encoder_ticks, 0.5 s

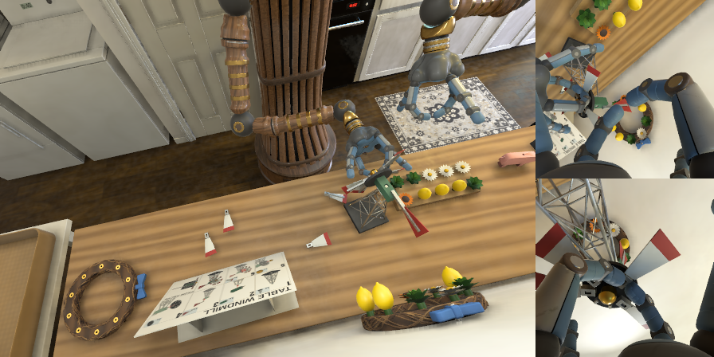R joints 28 34 -91 112 -47 -71 47, 729 97 1023, 99 11 -2, -3 41 91, 7, tips 0 -13 163, 133 0 166, 0 14 163, -133 0 166. L joints 62 84 -77 138 57 -91 -17, 649 238 1151, 64 -1 -77, -2 100 -3, 13, tips 0 16 163, 146 0 157, 0 -16 163, -146 0 158. Torso joints 334. Base. Camera 1043 -287 1754, -47 2 -88, 20 97 -9
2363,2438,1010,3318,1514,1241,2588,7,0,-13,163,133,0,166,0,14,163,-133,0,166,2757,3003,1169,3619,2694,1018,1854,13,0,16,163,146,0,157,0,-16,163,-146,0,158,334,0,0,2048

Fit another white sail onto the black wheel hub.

2363,2435,1012,3318,1513,1243,2594,9,0,-14,163,133,0,166,0,15,163,-133,0,166,2758,3002,1169,3619,2694,1018,1854,12,0,15,163,147,0,157,0,-16,163,-145,0,158,333,0,0,2048
